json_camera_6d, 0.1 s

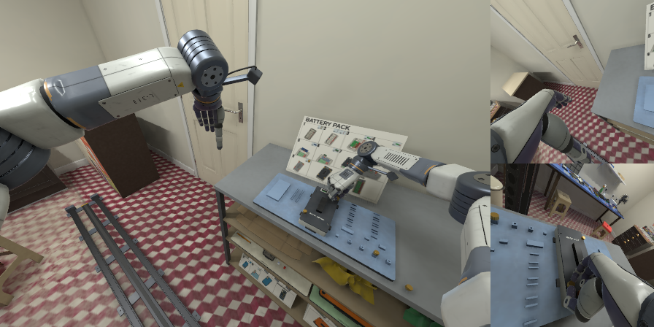R 381 149 684, 1 81 58, -94 20 -26, 2, tips 18 34 106, 18 58 108, 6 44 66, -10 40 59, -21 40 54. L -83 -83 490, 0 81 58, 23 57 -79, 96, tips 15 12 123, 21 -106 124, 4 -106 125, -13 -107 122, -28 -104 102. Base. Camera 559, 0 -81 -58
{"right": {"position": [0.381, 0.149, 0.684], "rotation": [0.330, 0.546, -0.770, -0.944, 0.197, -0.264], "gripper": 0.002, "thumb": [0.018, 0.034, 0.106], "index": [0.018, 0.058, 0.108], "middle": [0.006, 0.044, 0.066], "ring": [-0.010, 0.040, 0.059], "little": [-0.021, 0.040, 0.054]}, "left": {"position": [-0.083, -0.083, 0.490], "rotation": [0.974, -0.132, 0.183, 0.226, 0.568, -0.792], "gripper": 0.096, "thumb": [0.015, 0.012, 0.123], "index": [0.021, -0.106, 0.124], "middle": [0.004, -0.106, 0.125], "ring": [-0.013, -0.107, 0.122], "little": [-0.028, -0.104, 0.102]}, "base": [0.000, 0.000, 0.000]}

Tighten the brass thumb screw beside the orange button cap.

{"right": {"position": [0.382, 0.149, 0.685], "rotation": [-0.178, 0.570, -0.802, -0.984, -0.106, 0.143], "gripper": 0.000, "thumb": [0.018, 0.039, 0.104], "index": [0.019, 0.052, 0.105], "middle": [0.006, 0.044, 0.063], "ring": [-0.010, 0.041, 0.058], "little": [-0.021, 0.041, 0.052]}, "left": {"position": [-0.083, -0.083, 0.490], "rotation": [0.974, -0.132, 0.184, 0.226, 0.568, -0.792], "gripper": 0.096, "thumb": [0.015, 0.012, 0.123], "index": [0.021, -0.106, 0.124], "middle": [0.004, -0.106, 0.125], "ring": [-0.013, -0.107, 0.122], "little": [-0.028, -0.104, 0.102]}, "base": [0.000, 0.000, 0.000]}
